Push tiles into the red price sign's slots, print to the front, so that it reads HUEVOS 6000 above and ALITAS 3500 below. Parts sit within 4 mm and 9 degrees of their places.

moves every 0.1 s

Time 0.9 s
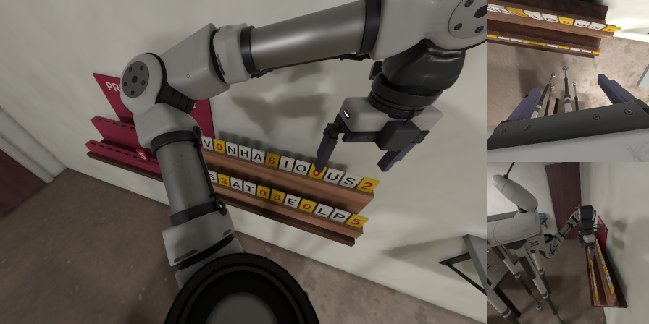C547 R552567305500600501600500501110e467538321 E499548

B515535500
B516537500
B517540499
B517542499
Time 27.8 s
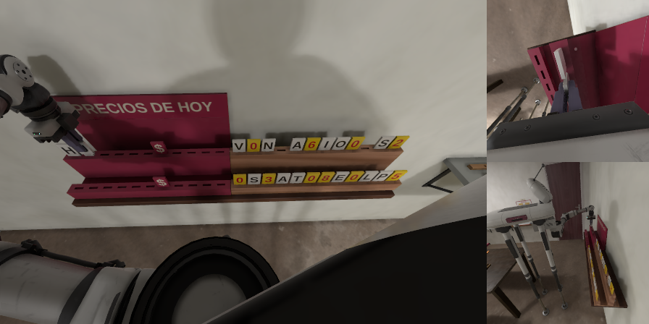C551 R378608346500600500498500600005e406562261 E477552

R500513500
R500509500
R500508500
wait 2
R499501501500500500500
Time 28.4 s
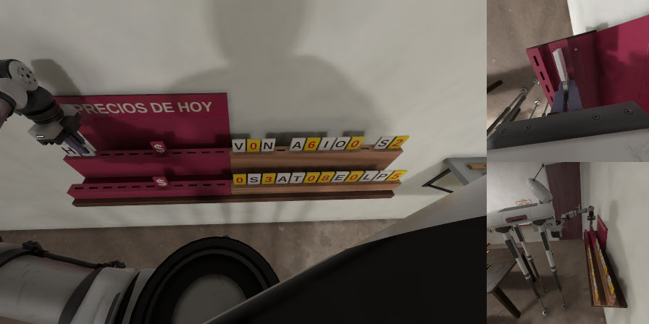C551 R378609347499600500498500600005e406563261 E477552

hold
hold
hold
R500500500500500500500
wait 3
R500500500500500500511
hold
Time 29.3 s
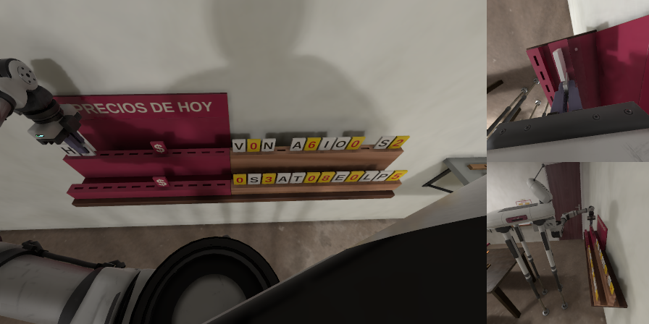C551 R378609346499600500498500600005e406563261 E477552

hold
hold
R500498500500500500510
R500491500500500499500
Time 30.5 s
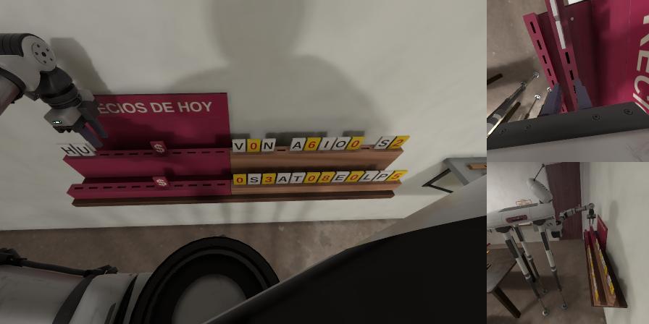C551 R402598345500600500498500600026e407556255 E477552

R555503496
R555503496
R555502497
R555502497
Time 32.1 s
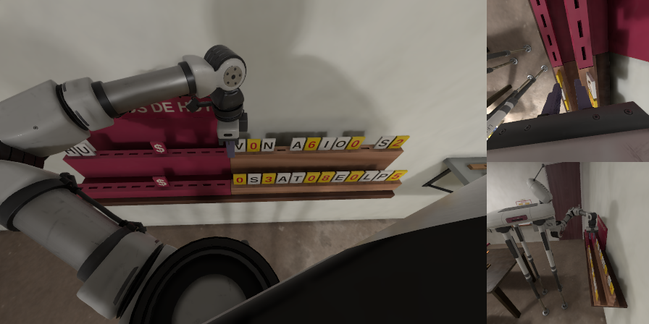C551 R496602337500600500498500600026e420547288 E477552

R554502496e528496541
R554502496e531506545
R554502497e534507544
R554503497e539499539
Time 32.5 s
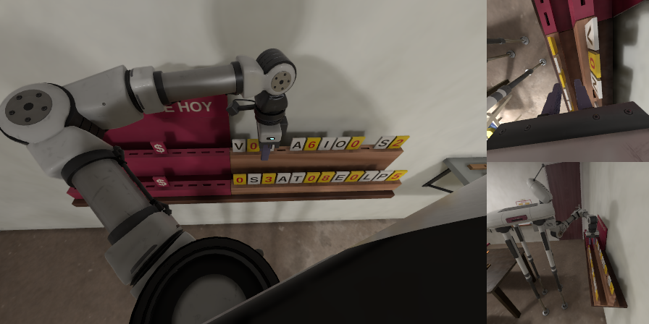C551 R520603335500600500498500600026e433547307 E477552

R554502497
R554502497e545503535
R554502496e547512535
R554503496e549508530
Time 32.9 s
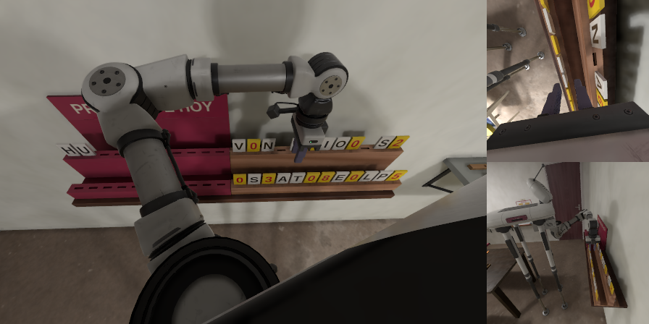C551 R543604333500600500498500600026e453548322 E477552

R554502497e551500523
R554502497
R551504496
R545509497
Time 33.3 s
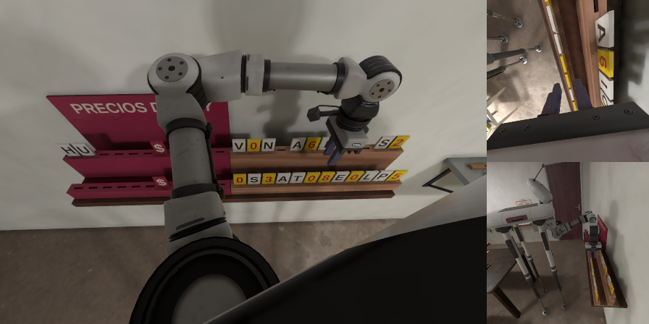C551 R566605332500600500498500600026e475548330 E477552

R537516498
R527528499
R518536499500500500500
R510536499
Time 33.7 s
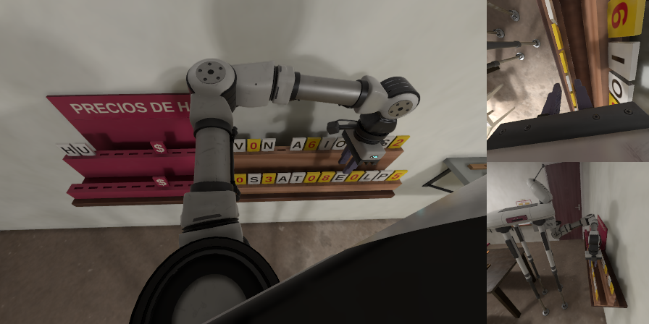C551 R579616331500600500498500600026e488552334 E477552

R504530499
R500523500
R500516500
R500508500
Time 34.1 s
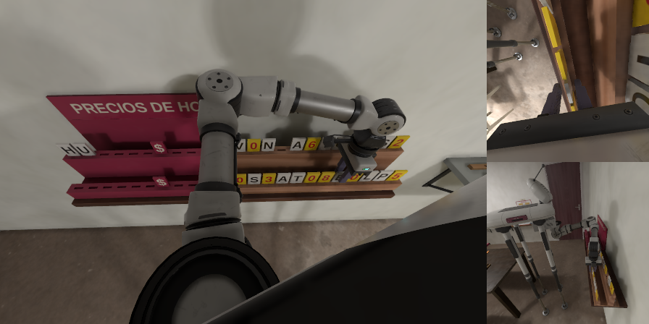C551 R580626330500600500498500600026e490557335 E477552

hold
hold
R500500500500500500474
hold
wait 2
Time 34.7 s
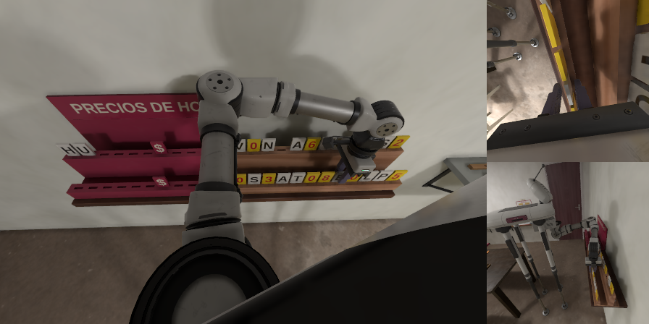C551 R580627331500600500499500600019e490558335 E477552

hold
hold
R500498499
R500492499
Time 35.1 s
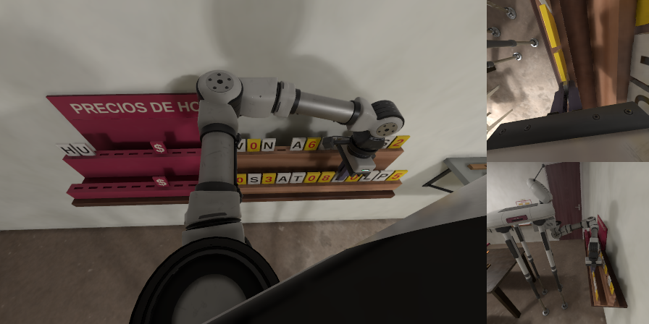C551 R580627331500600500498500600005e490557335 E477552

R500482499
R500470499
R499462500
R496460501
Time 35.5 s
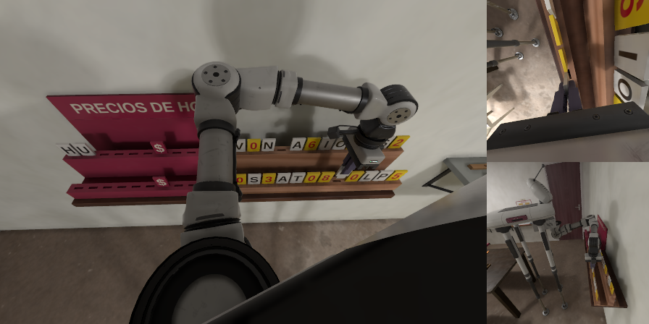C551 R580616330500600500499500600005e489552334 E477552

R490464501
R477473502
R464483503
R453490504
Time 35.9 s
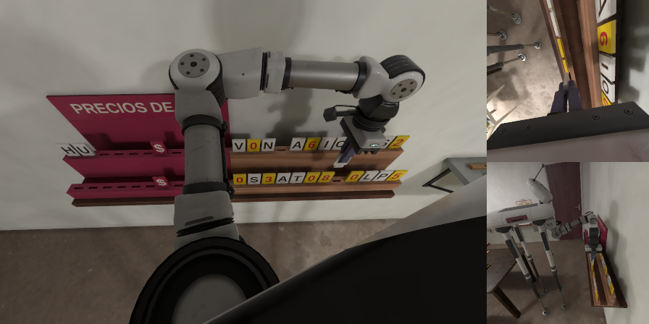C551 R570603331500600500498500600005e479546331 E477552

R447494504
R445495504
R445495504
R445495504
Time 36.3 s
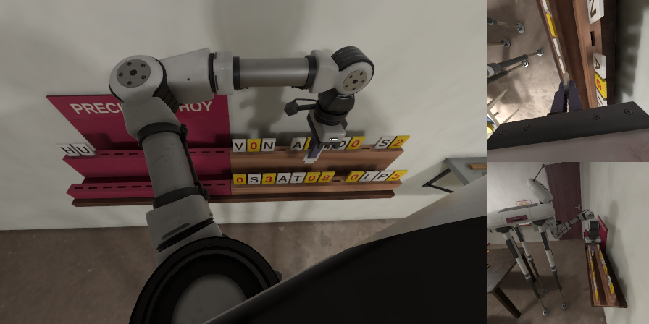C551 R547601333500600500498500600005e457547323 E477552

R445495504500500500500
R445495504
R445495504e456512469
R445494504
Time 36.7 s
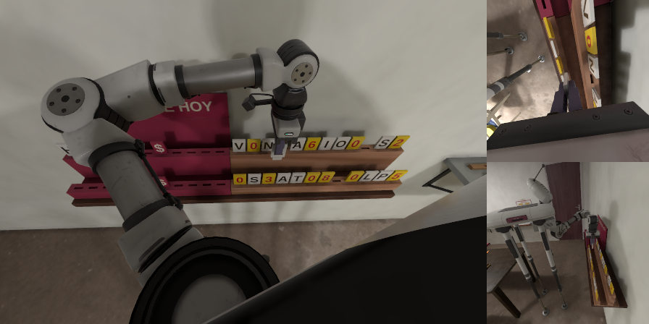C551 R523599335501600500499500600005e436550311 E477552

R445494504
R445495503
R445495504e470507461
R445495505e473495455
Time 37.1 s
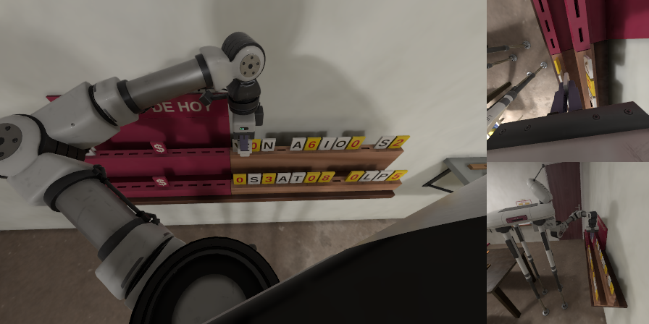C551 R500596337501600500499500600005e421555295 E477552

R445495504e478494456
R445494504e481499459
R445494504e486493459
R445495504e489493462
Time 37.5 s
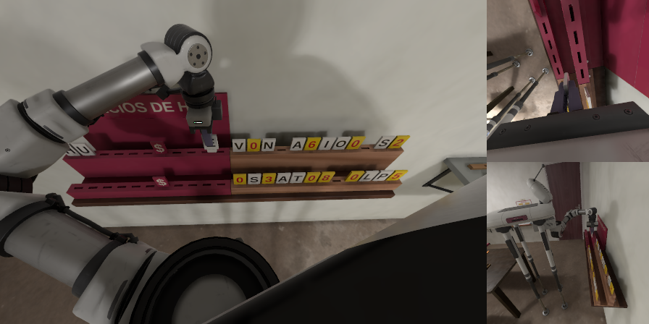C551 R476594339501600500499500600005e412553276 E477552

R445494504e490501468
R445495504e494496470
R445495505e497489471
R446494504501500500500
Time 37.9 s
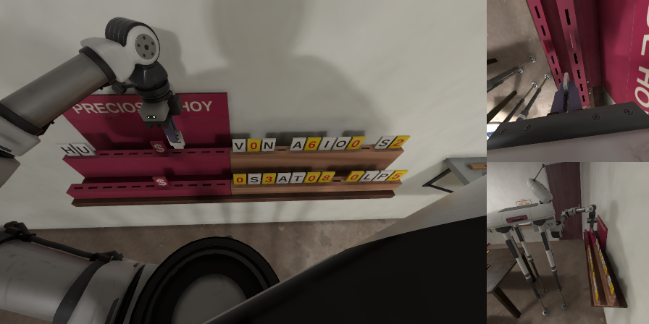C551 R452592341500600499498501600005e409550263 E477552

R446494504
R445495505
R444495505
R445495504e502491493
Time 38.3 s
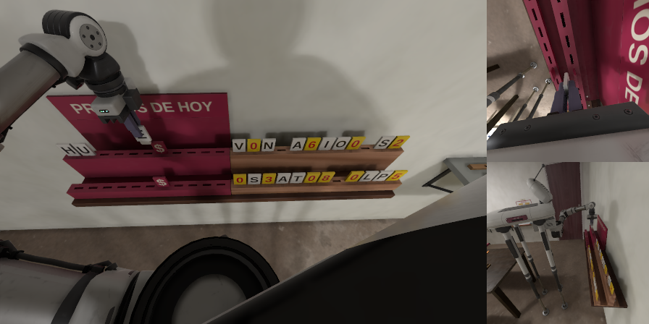C551 R428589343501600500499500600005e408553257 E477552

R445496504e504486494
R445497504e502493500
R446502505
R450510505
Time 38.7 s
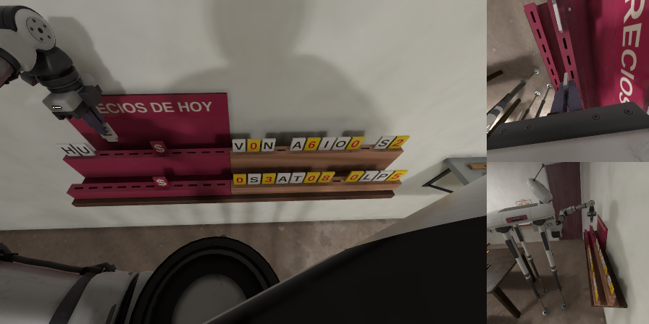C551 R404588345501600500498500600005e408550257 E477552

R456519504
R469526503
R482529503
R493525502
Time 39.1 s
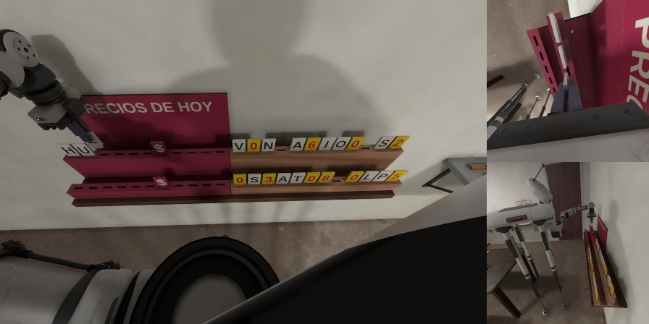C551 R390598346501600500498501600005e407556259 E477552

R499518501
R501509500
hold
hold
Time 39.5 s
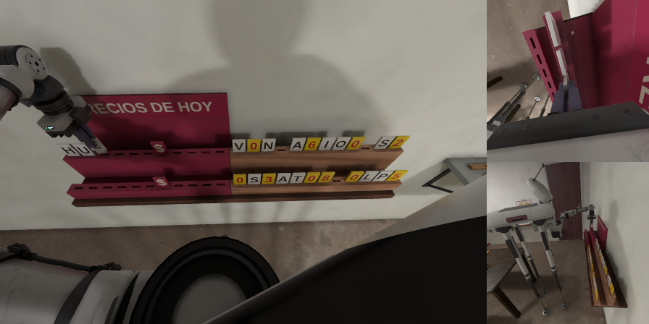C551 R389603347500600500499500600005e406558258 E477552

R500502500
R500504500
R500507500
R500509500
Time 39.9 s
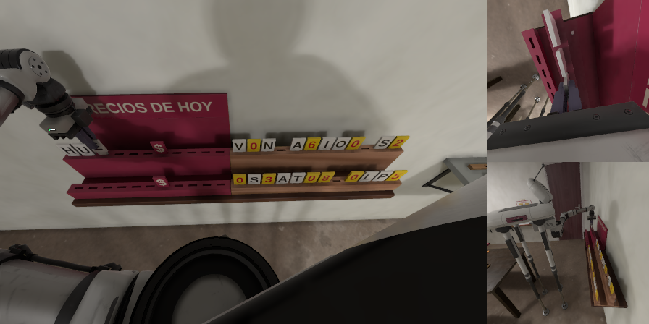C551 R389605347500600500499500600005e406559258 E477552

R500510500
R500511500
R500513500
R500513500
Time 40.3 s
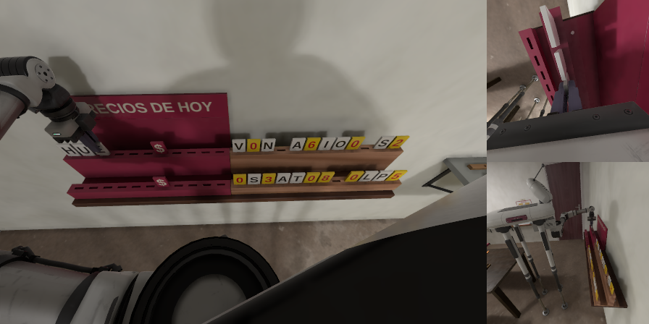C551 R389609347500600500499500600005e406561258 E477552

R500510500
hold
hold
R499501501500500500500
hold
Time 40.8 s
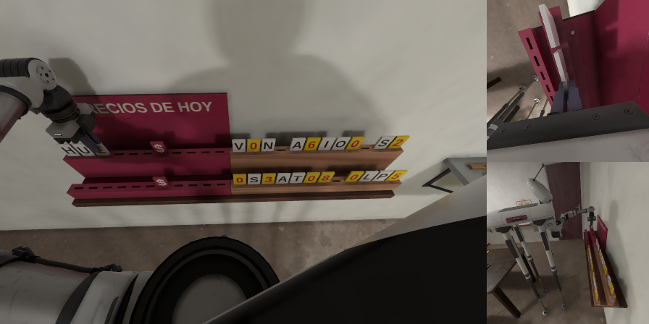C551 R389609347500600500499500600005e406561258 E477552

hold
hold
R500500500500500500500
hold
hold
hold
R500500500500500500511
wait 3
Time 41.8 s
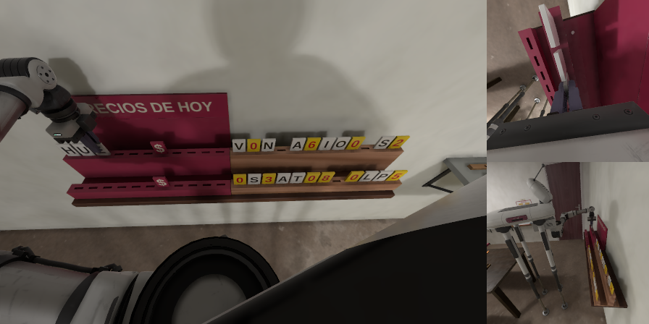C551 R389609347500600500499500600012e406561258 E477552

hold
hold
R500498500500500500510
R500491500
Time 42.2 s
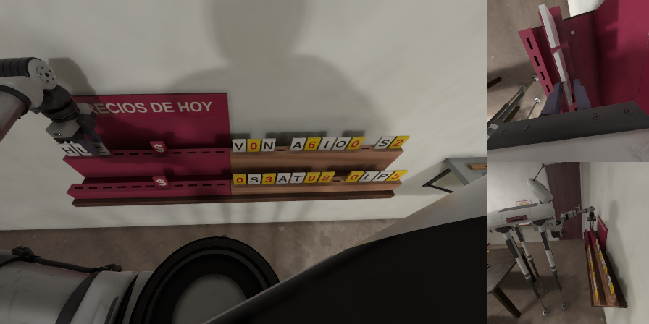C551 R389608347500600500499500600026e406561258 E477552

R502482500
R509475500
R519473501
R533480501
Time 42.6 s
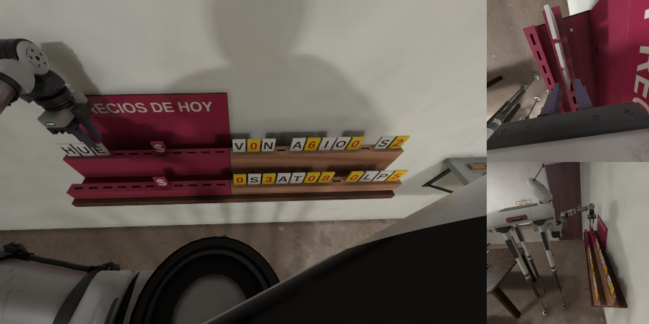C551 R393599347500600500498500600026e407556258 E477552

R544489501
R551496502
R554499502500500499500
R555501502
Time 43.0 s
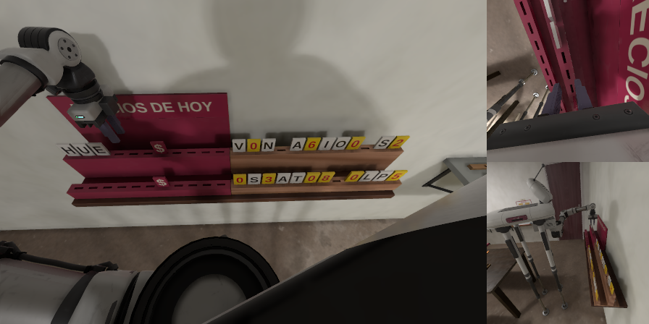C551 R414596347500600500499500600026e408553258 E477552

R555501502
R556500502
R556500502
R555500502
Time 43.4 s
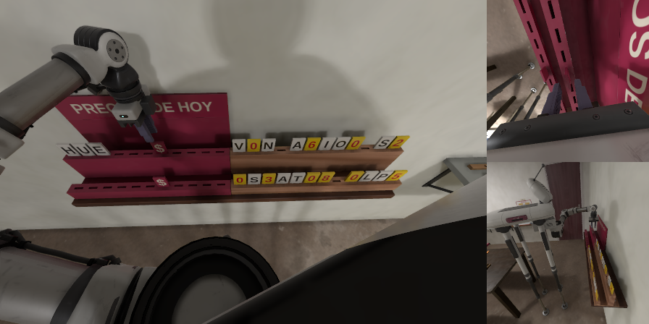C551 R438596348500600500498500600026e409550262 E477552

R555500502
R555500502
R555500502
R555501502
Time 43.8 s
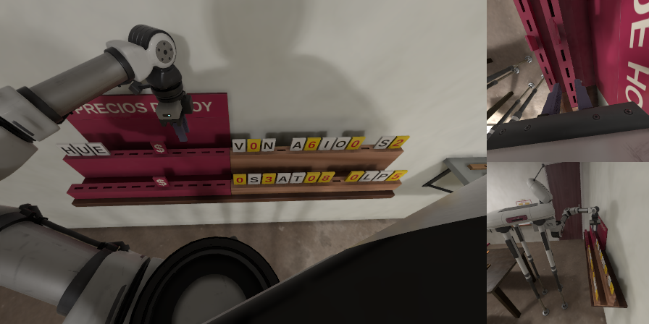C551 R462596348500600500498500600026e413547272 E477552

R555501502499500500500
R555500502
R553501502e515507538
R547507501e513514536
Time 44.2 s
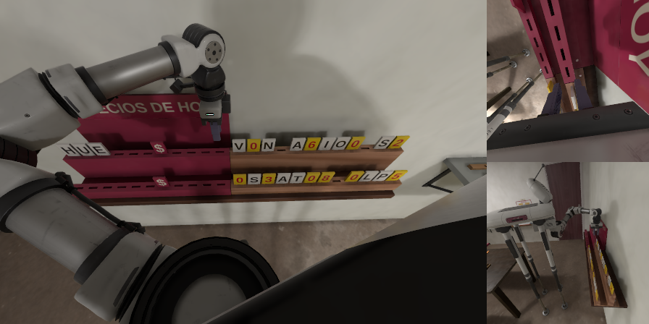C551 R486597349499600500498500600026e420545287 E477552

R539514502e513508528
R525520501
R514523500
R505522500
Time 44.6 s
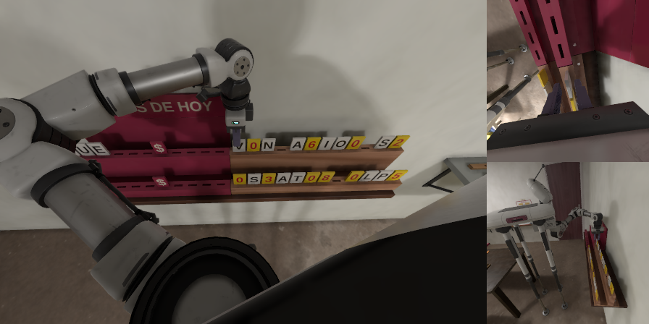C551 R498604349500600500498500600026e424548296 E477552

R501517501
R500509500
hold
R500500500
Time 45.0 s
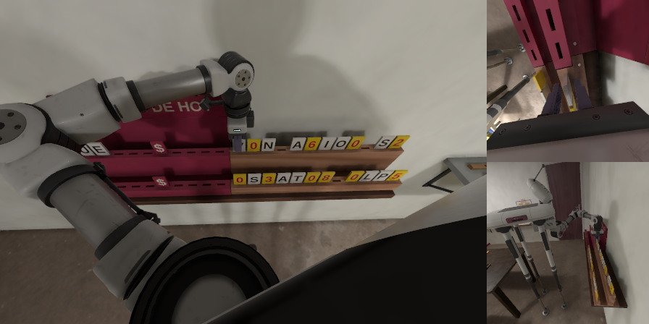C551 R498609349500600500499500600026e424550297 E477552

hold
R500500500500500500474
hold
hold
hold
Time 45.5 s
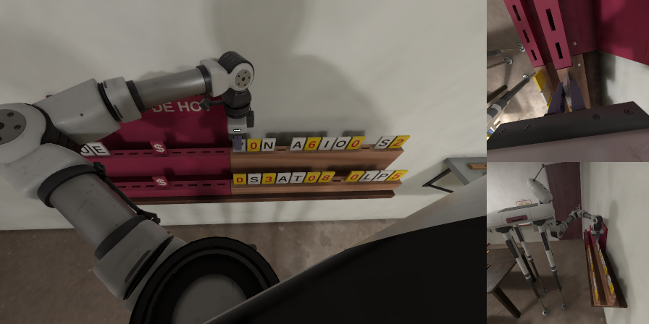C551 R498609349500600500499500600006e424550297 E477552

hold
hold
R500498500
R500492500
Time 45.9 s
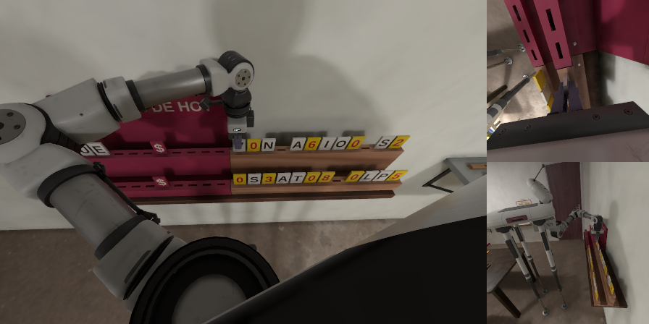C551 R498608349500600500499500600005e424550297 E477552

R500484500
R499474500
R496467500
R486465500
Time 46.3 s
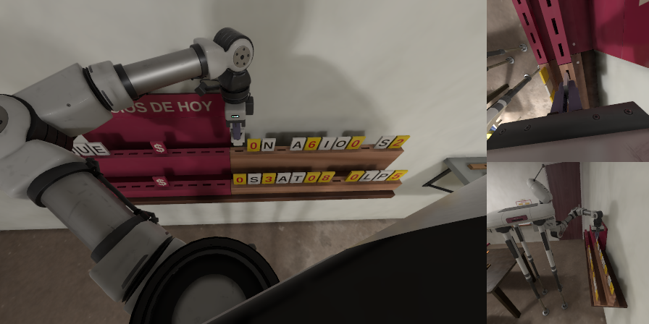C551 R497596349500600500499500600005e424546295 E477552

R474467499
R462475498
R453483498
R449490499
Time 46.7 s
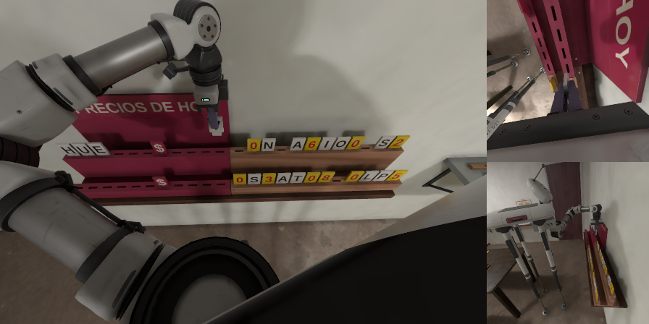C551 R479586349500600500498500600005e419544285 E477552

R447495498
R447499498
R447500498
R447500498
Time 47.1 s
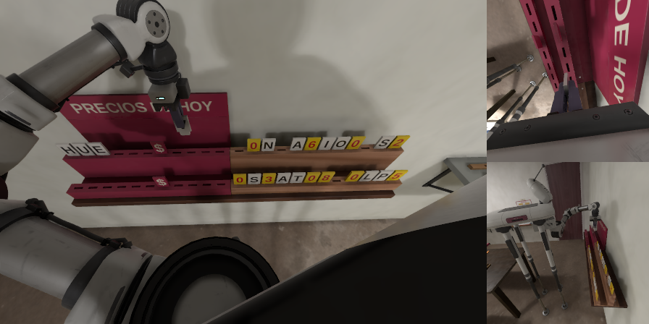C551 R457586348500600499498501600005e413548273 E477552

R447500498
R447501498e495497476
R447500499501500500500e498490476
R448499499e498495481
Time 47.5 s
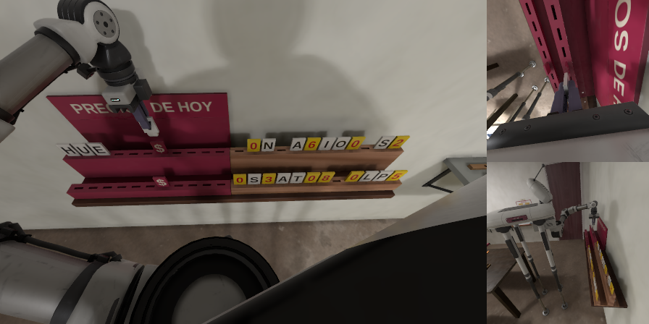C551 R433586348501600500498500600005e410549263 E477552

R448501498
R447505498
R448509498
R453516499
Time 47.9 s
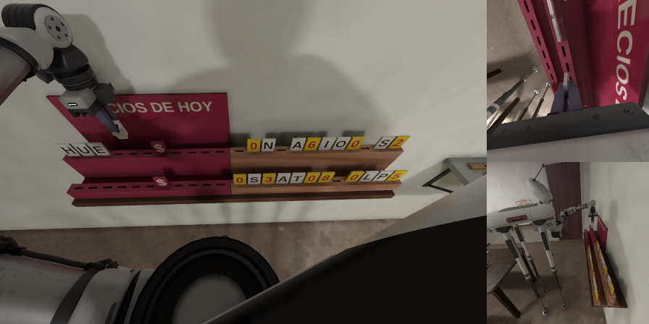C551 R411589347501600500498500600005e408552259 E477552

R461523499
R473529499
R485530500
R495524500
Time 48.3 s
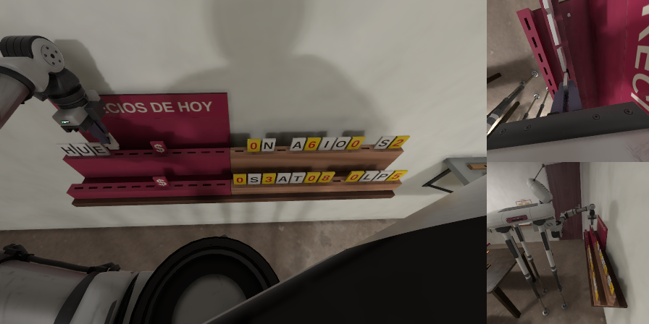C551 R401601347500600500498500600005e406558258 E477552

R499516500
R500508500
hold
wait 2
R501501500
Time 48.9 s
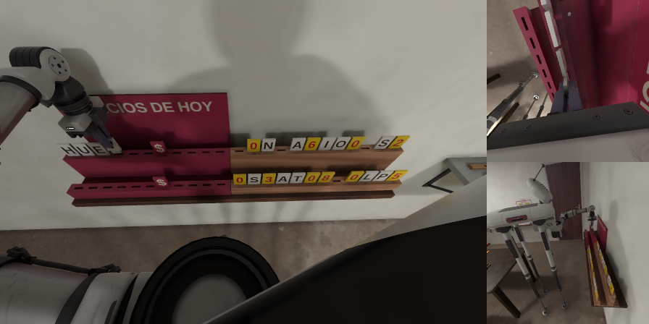C551 R401604347500600500499500600005e406560257 E477552

R501503500
R500506500
R500509500
R500511500
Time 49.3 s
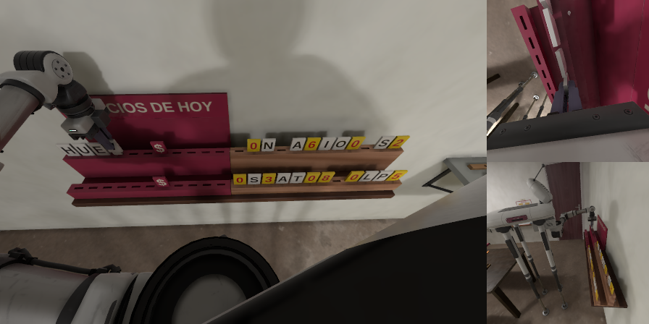C551 R401606347500600500499500600005e406561257 E477552

R500511500
R500511500
R500510500
R500508500
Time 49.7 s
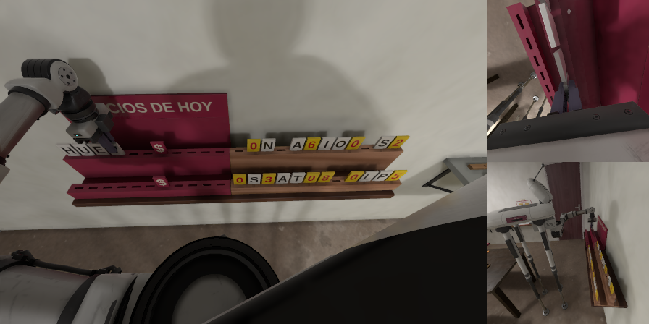C551 R401609347500600500499500600005e405563257 E477552

hold
hold
R499501501500500500500
hold
hold
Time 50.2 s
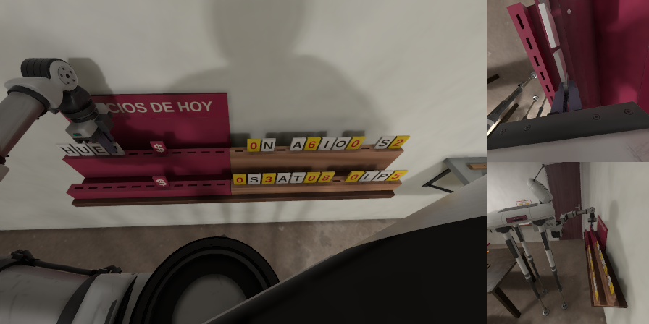C551 R401609347500600500499500600005e405563257 E477552

hold
R500500500500500500500
hold
hold
hold
R500500500500500500511
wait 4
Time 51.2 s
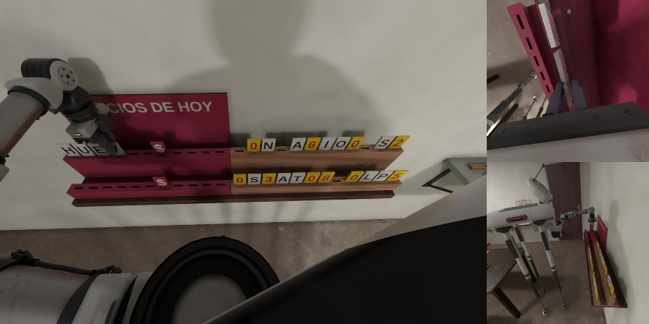C551 R401609347500600500499500600016e405563257 E477552

hold
R500498500500500500510
R500491500
R503483500
